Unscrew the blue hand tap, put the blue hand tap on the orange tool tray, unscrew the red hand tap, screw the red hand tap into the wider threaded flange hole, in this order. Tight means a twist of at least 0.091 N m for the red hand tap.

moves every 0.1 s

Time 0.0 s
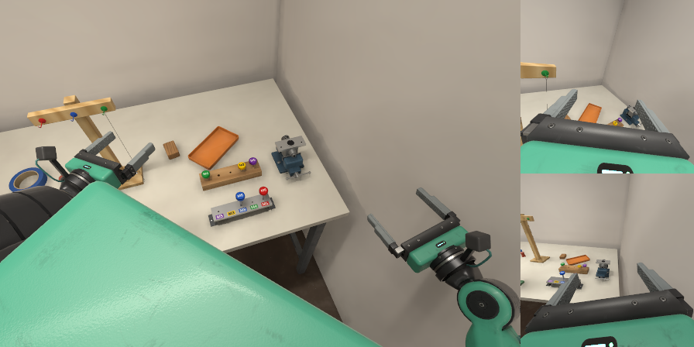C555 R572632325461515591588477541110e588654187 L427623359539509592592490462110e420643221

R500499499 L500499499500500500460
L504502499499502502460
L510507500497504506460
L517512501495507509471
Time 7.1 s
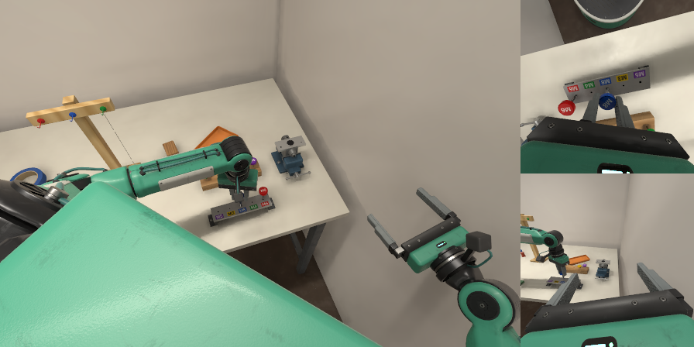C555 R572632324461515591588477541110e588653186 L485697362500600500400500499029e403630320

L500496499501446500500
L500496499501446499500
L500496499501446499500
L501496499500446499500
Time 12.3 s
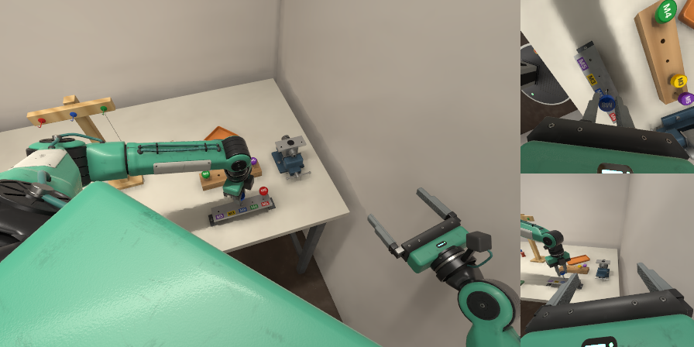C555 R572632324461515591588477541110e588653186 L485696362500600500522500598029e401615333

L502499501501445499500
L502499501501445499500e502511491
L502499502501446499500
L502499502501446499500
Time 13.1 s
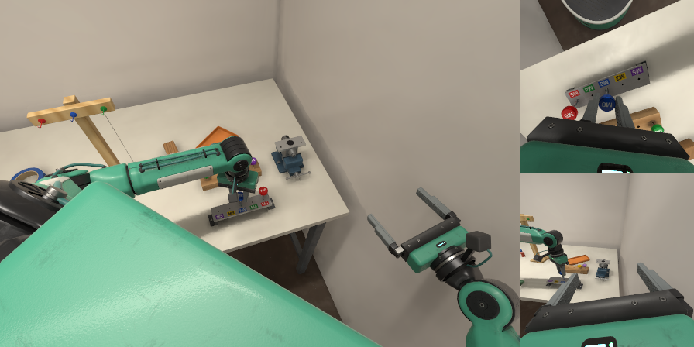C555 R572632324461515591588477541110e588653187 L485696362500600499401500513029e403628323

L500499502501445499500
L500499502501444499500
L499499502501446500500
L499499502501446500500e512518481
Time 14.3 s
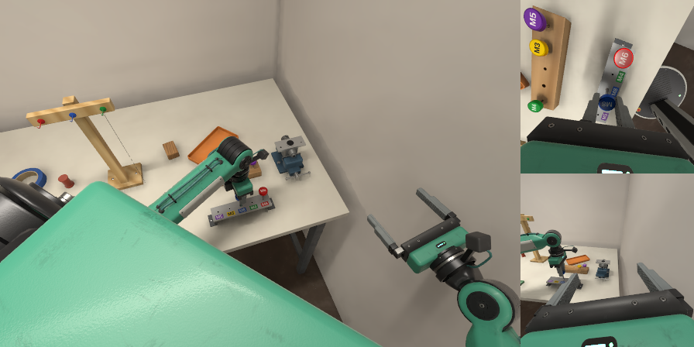C555 R571632324461515591588477541110e588653186 L485696363500600500545500410029e420650297

hold
L499498499500524500510
L499498499500547500500e477483525
L499499499500555500500
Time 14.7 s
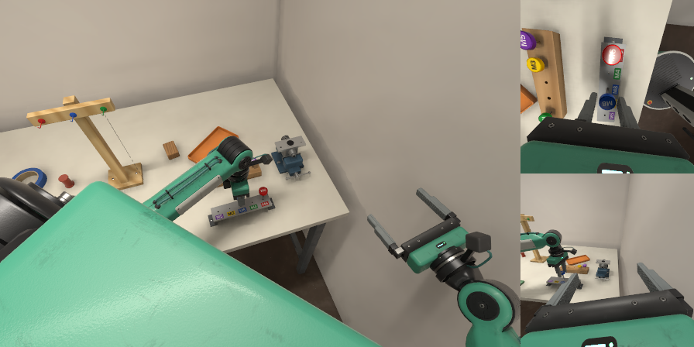C555 R571632324461515591588477541110e588653186 L485696363500600500513500401039e416647302

L500501499500554500500
L501500500500555500500e482478526
L500500499500555500500
L499499499500555500500
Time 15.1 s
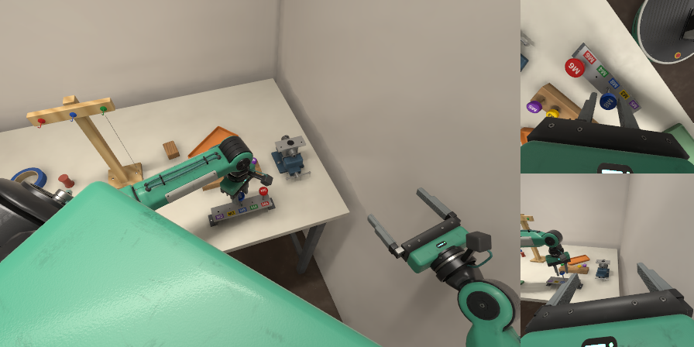C555 R572632324461515591588477541110e588653186 L485696363500600501443500418039e407637312

L500499499499554500500
L500499499499554500500
L500499499500554500500
L500498499500554500500
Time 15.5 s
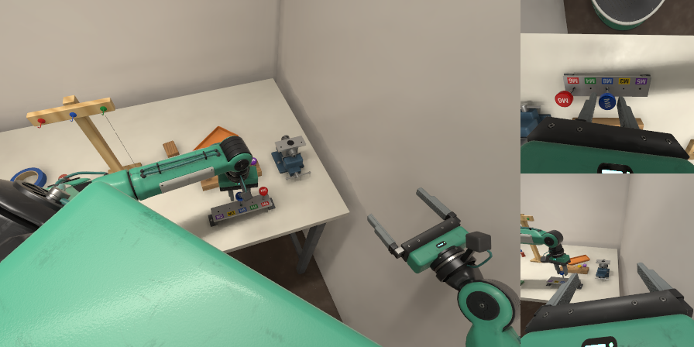C555 R572632324461515591588477541110e588653186 L485696363500600500400500496039e403629320

L500498499500554500500e495481519
L500499500500554500500
L499499500500555500500
L500499499500554500500
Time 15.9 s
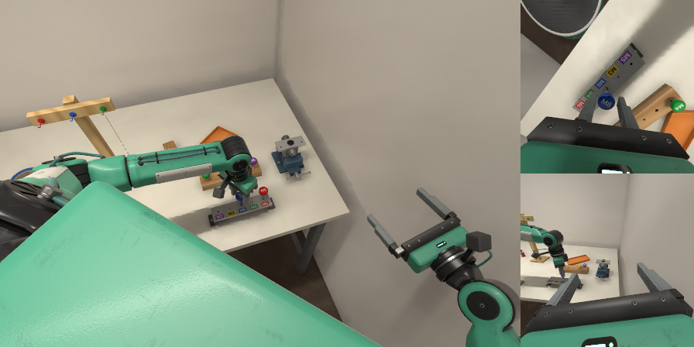C555 R572632324461515591588477541110e588653186 L485696363500600500429500571039e401621328

L500498498500554500500
L500498499500553501500
L500498499500554501500
L501499499500554500500
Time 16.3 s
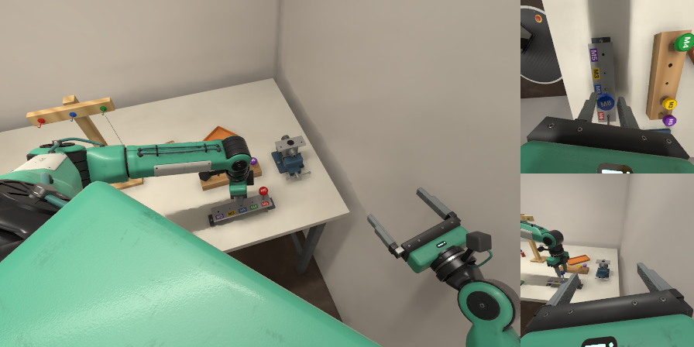C555 R572632324461515591588477541110e588653186 L485696363500600500494500600039e401616333

L500499500500554500500
L500499499500554500500
L500499499500555500500
L500499499500555501500
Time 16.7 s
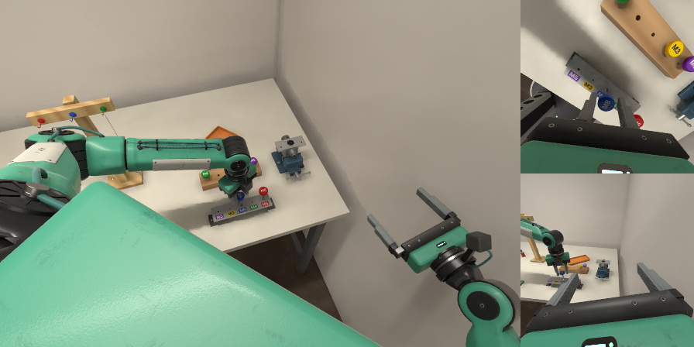C555 R572632324461515591588477541110e588653186 L486696363501600500576500565039e401611336

L500499499500555501500
L500498499500554500500e503487510
L500498499500553500500
L500499499500555500500
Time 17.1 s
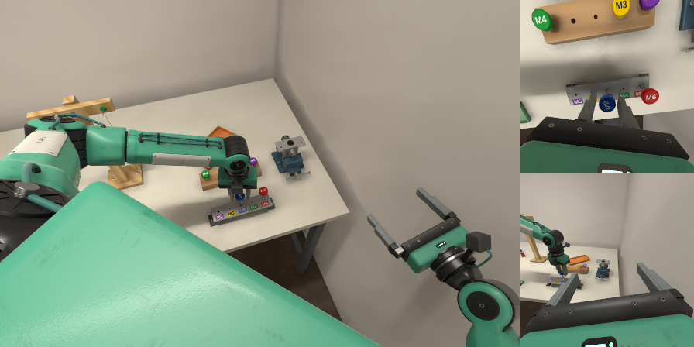C555 R572632324461515591588477541110e588653186 L485696363500600500600500499039e402606340

L500499499500551500496
L500498499500531500500
L500499499500506500485
L500499499500477500500
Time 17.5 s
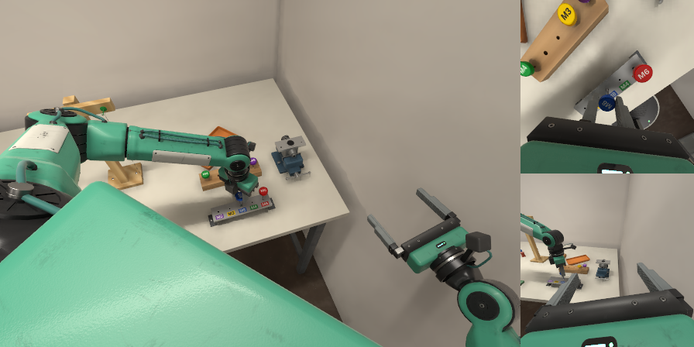C555 R572632324461515591588477541110e588653186 L486696362500600500584500445029e402604342

L499499500500455500500
L499499500501447500500
L499499499501446500500
L500499499500445500500
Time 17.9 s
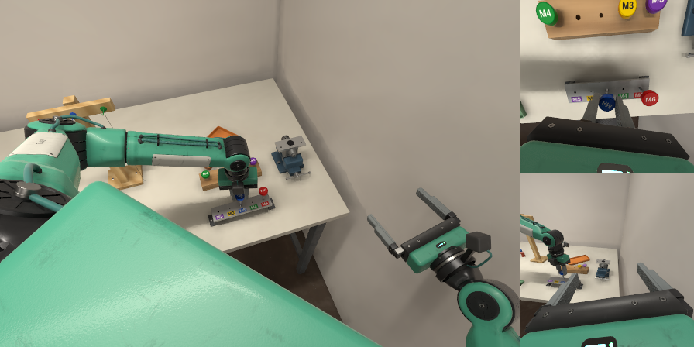C555 R572632324461515591588477541110e588653186 L485696363500600500599500516029e401608339

L500499499500445499500
L500499499500445499500
L501499500500446500500
L501499500500445500500
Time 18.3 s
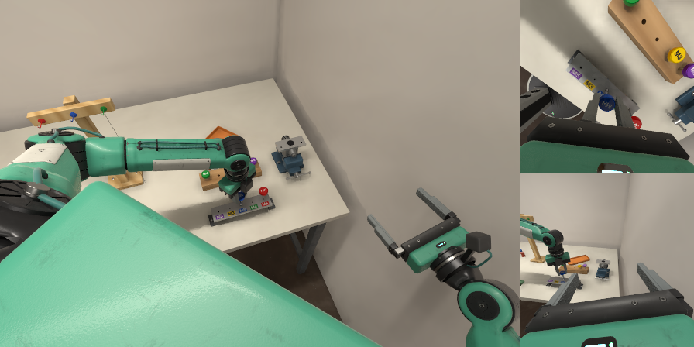C555 R572632324461515591588477541110e588653186 L485696362500600500554500584029e401613335

L501499500501445499500
L502499500501446499500
L502500501501445499500
L502500501501445499500e503511492
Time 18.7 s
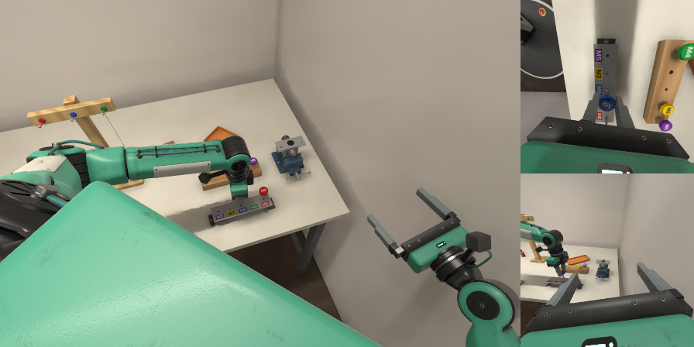C555 R572632324461515591588477541110e588653186 L485696362500600500485500599029e401618331

L502500502501446499500
L502500502500445500500
L501500502501445500500
L501500503501445499500
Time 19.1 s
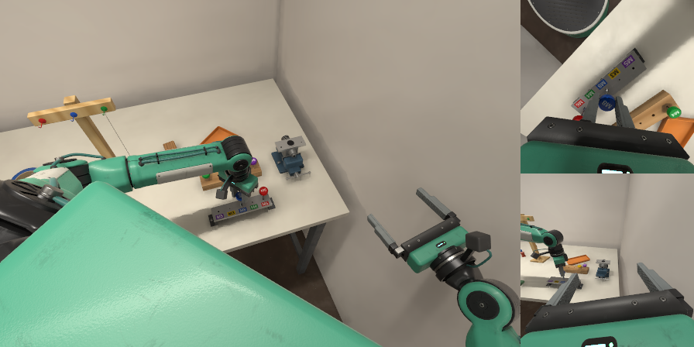C555 R572632324461515591588477541110e588653187 L485696362499600499412500547029e402624326

L501500502501445499500
L500500502501445500500
L500500502501445500500
L500500502501445500500
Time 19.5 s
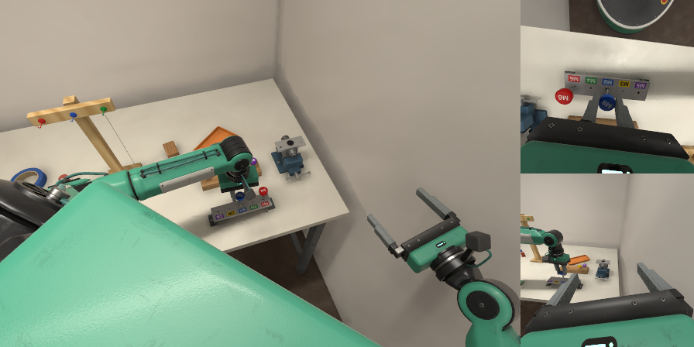C555 R572632324461515591588477541110e588653186 L486696362500600499403500476029e404632319

L499500502501445500500
L499500501501445500500
L499499501501445500500
L499499501501445500500e516520478
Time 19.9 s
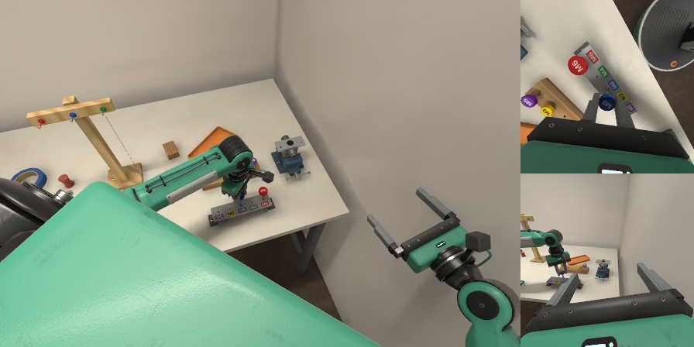C555 R571632324461515591588477541110e588653186 L485696363500600499463499407029e410641309

L499498500501446500500
L499498500501445500500
L499498499500449500500e523518477
L499498499500468500500
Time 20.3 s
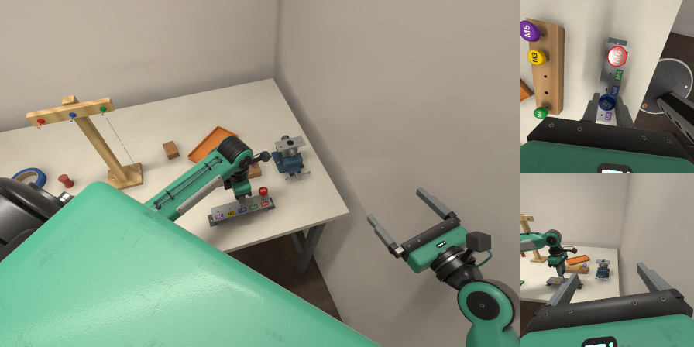C555 R571632324461515591588477541110e588653186 L485695363500600500541500409029e419649298

L499498499500489500500
hold
hold
L499498499500524500510
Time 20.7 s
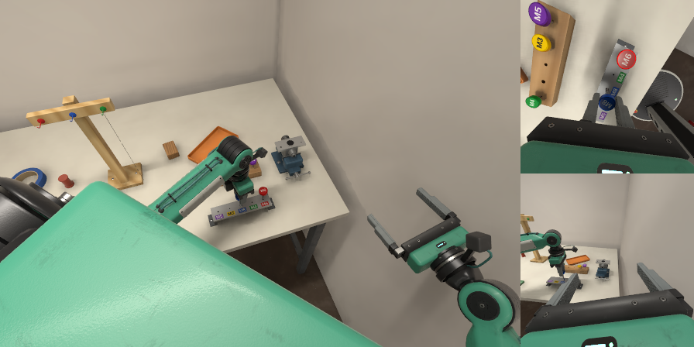C555 R571632324461515591588477541110e588653186 L485695363500600500550500414029e420650297

L499498499500547500500e477482524
L499499499500556500500
L500501499500556500500
L501500500500555500500
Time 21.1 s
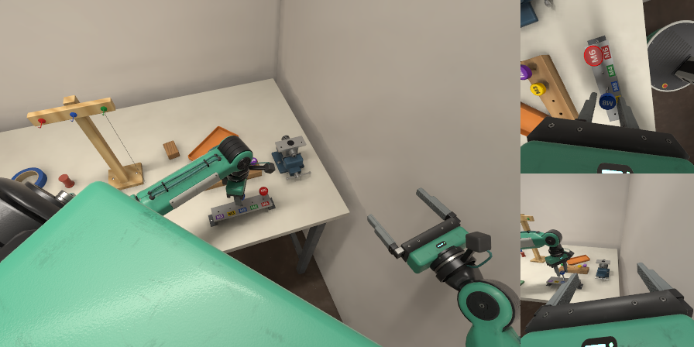C555 R572632324461515591588477541110e588653186 L486696363500600500476500403039e411642307

L500500499500555500500e484478525
L499499499500555500500
L499499499500555500500
L500499499499554500500
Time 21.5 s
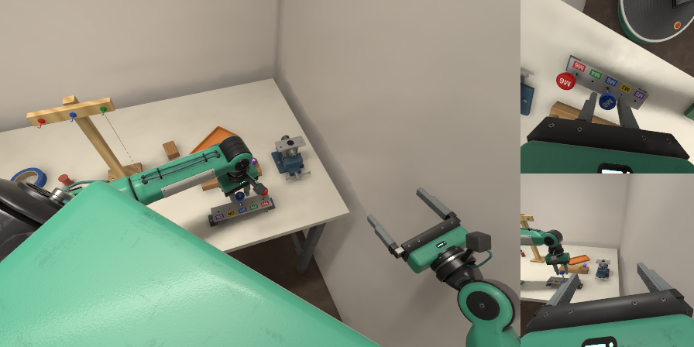C555 R572632324461515591588477541110e588653186 L485696363500600501412500453039e405633317

L500499499499554500500
L500498500500554500500
L500498499500554500500
L500499499500554500500e496482517
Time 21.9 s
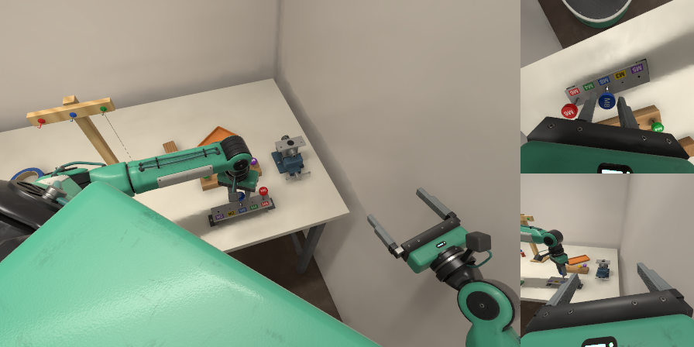C555 R572632324461515591588477541110e588653186 L485696363500600500405500533039e402625324

L500499499500555500500
L500498499500554500500
L500499499500555500500
L500499499500555500500
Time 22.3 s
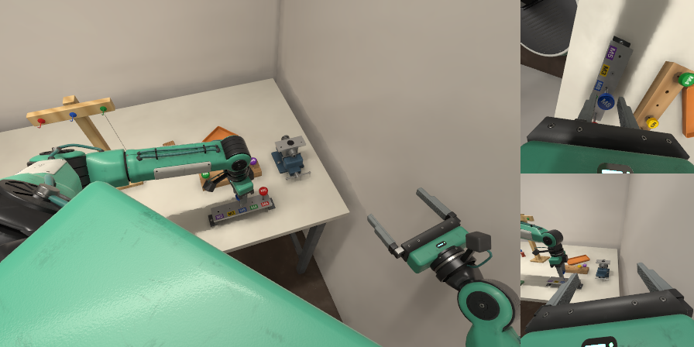C555 R572632324461515591588477541110e588653186 L485696363500600500461500592039e401618330

L500498499500555501500
L500498499500555501500
L500499499500555500500
L500499499500554500500
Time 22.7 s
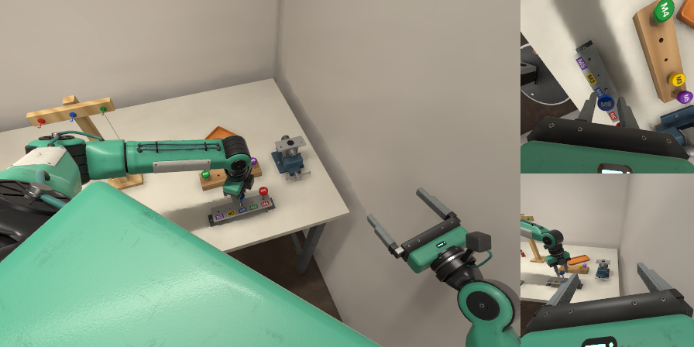C555 R572632324461515591588477541110e588653186 L485696363500600500542500591039e401613335

L500499499500554500500
L500499499500554500500
L500499499500555501500
L501499499500555501500e504488510
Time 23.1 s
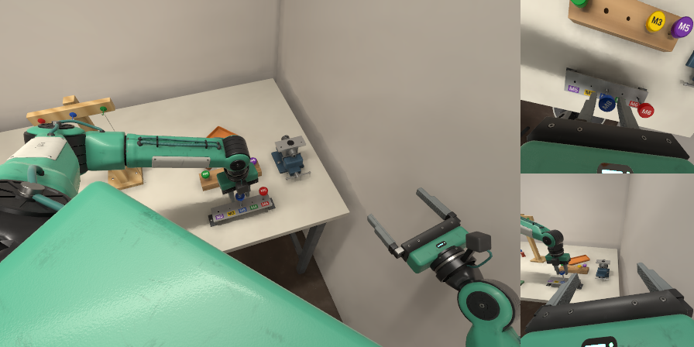C555 R572632324461515591588477541110e588653186 L485696363500600500595500530039e401608338

L501498499500555500500
L500498499500555500500
L500499499500551500496
L500499500500531500500
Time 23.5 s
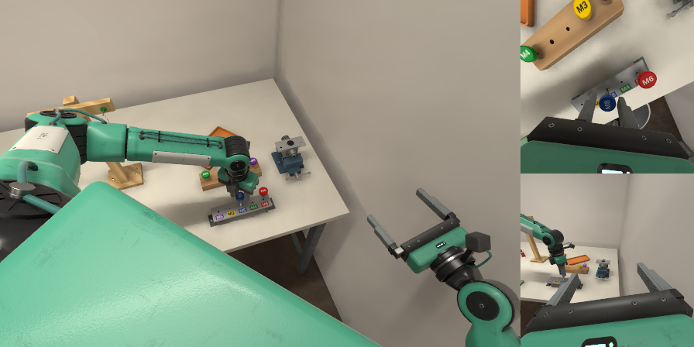C555 R572632324461515591588477541110e588653186 L486696363500600500587500451035e402604342

L500499499500506500488
L500499499500478500500
L498499500500455500500
L499499499501446500500
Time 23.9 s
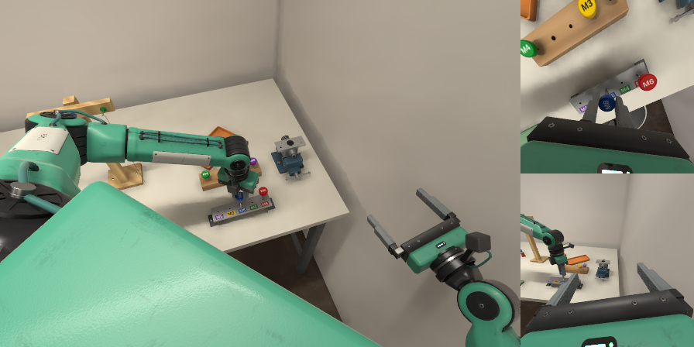C555 R572632324461515591588477541110e588653186 L485696363500600500597500475029e402605341

L499499499501445500500
L500499499500446499500
L500499499500446499500
L501499499500445500500
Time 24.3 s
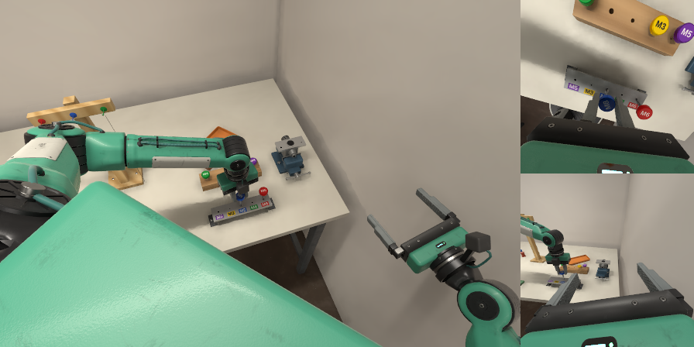C555 R572632324461515591588477541110e588653186 L485696363500600500584500554029e401610337

L501499499500445500500
L501499500501444499500
L502499500501445499500e500510493
L502499500501445499500
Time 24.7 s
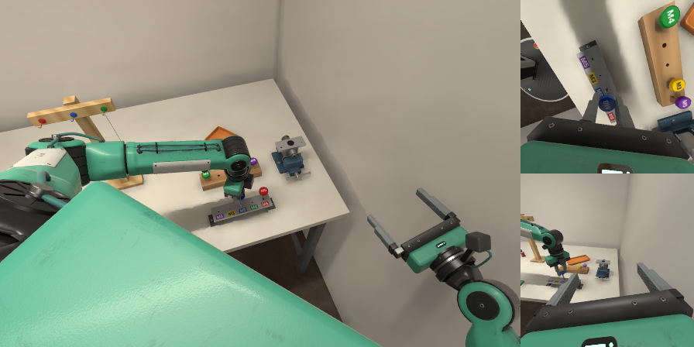C555 R572632324461515591588477541110e588653186 L485696362500600500516500599029e401614334

L502499501501445499500
L502499501501445499500
R500500499 L502499502501445499500
L502499502501445499500
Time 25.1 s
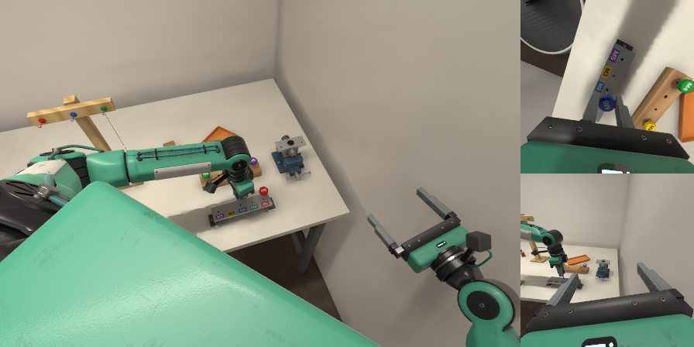C555 R572632324461515591588477541110e588653186 L485696362500600500437500578029e401620329

L502499503501446499500
L501499503501445499500
L501499503501446500500
L500499503501446500500
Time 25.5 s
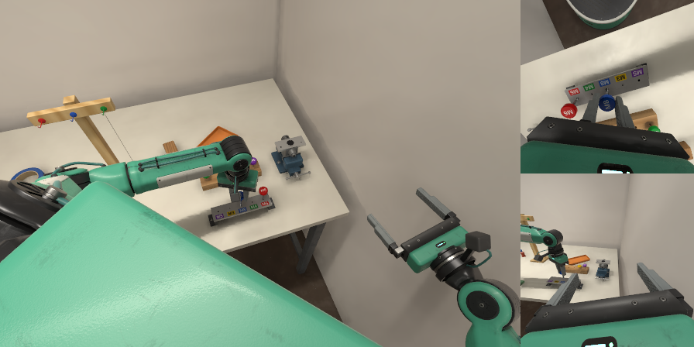C555 R572632324461515591588477541110e588654187 L485696362500600499401500517029e403627323

L500500503501445499500
L500500502501444499500e507517483
L499500502501444500500
L499499502501445500500
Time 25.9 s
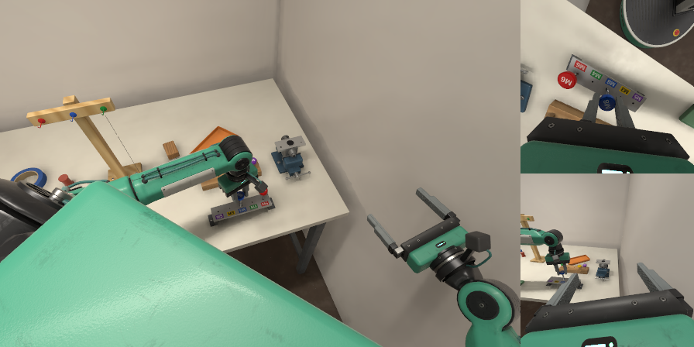C555 R571632324461515591588477541110e588654186 L486696362500600499421500439029e406635315

L499499501501445500500
L499498501501445500500
L499498500501446500500
L499498500501446500500e521519478
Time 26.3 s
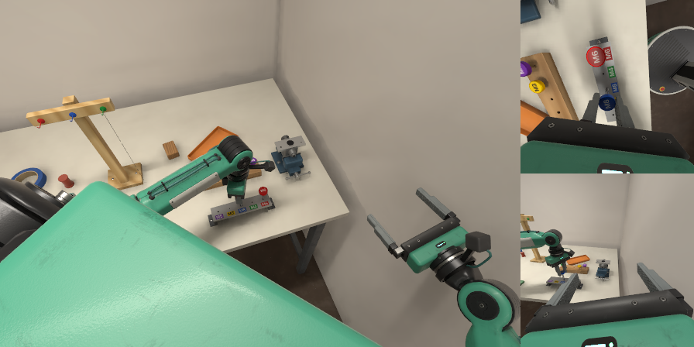C555 R571632324461515591588477541110e588653186 L485695363500600500502500400029e413644304

L499497499500449500500
L499497499500468500500
hold
hold
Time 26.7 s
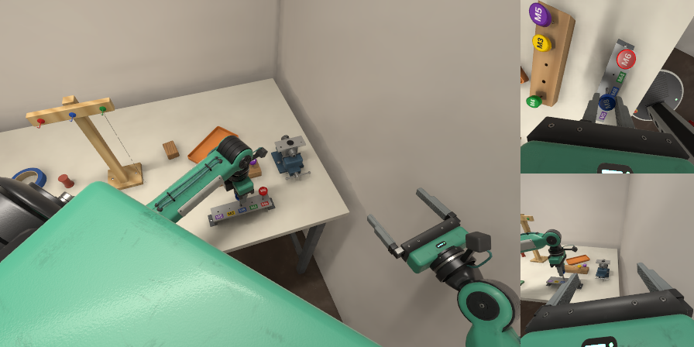C555 R571632324461515591588477541110e588653186 L485695363500600500550500414029e419649298

hold
L499498499500524500510
L499498499500547500500e478481525
L499499500500555500500
